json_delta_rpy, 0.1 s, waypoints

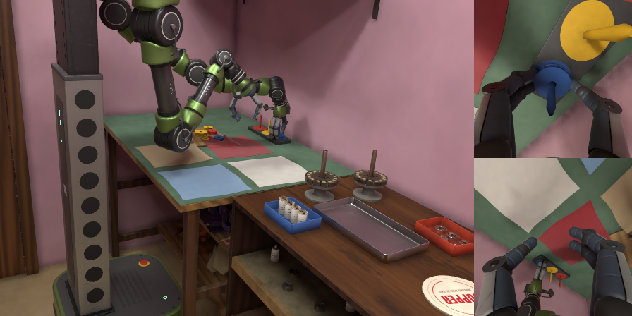R 485 -115 982, 20 2 -98, -77 62 -15, 49, tips 0 -34 145, 12 33 146, -12 33 146. L 760 48 833, 0 0 -100, 87 49 0, 48, tips 0 33 145, 12 -32 147, -12 -32 147. Base. Camera -405 -1582 1445, 47 81 -35, 87 -48 6

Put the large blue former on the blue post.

{"right": {"position": {"x": 0.1, "y": 0.8, "z": 0.2}, "rotation": {"roll": 0.2, "pitch": -0.3, "yaw": -0.6}, "thumb": {"thumb_x": 0.0, "thumb_y": -0.3, "thumb_z": 0.0}, "index": {"index_x": 0.0, "index_y": 0.5, "index_z": 0.3}, "middle": {"middle_x": 0.0, "middle_y": 0.5, "middle_z": 0.3}}, "left": {"position": {"x": 0.2, "y": 0.3, "z": -0.3}, "rotation": {"roll": 0.1, "pitch": -0.2, "yaw": 0.9}, "grip": 0.45, "thumb": {"thumb_x": 0.0, "thumb_y": 5.6, "thumb_z": 0.1}, "index": {"index_x": 0.0, "index_y": -5.6, "index_z": 0.0}, "middle": {"middle_x": 0.0, "middle_y": -3.9, "middle_z": 0.0}}, "base": {"forward": 0.1, "left": 0.0, "turn_left": 0.0}}
